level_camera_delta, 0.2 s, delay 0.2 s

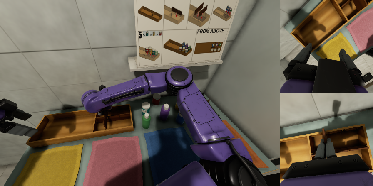R -203 466 372, -9 87 49, 98 0 17, 9. L -435 343 201, 17 97 20, 77 0 -64, 94. Base. Head -25 42. Camera 1356, 0 67 74, 100 0 0

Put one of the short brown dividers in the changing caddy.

R501512500500500500496 L500500500 B500500500
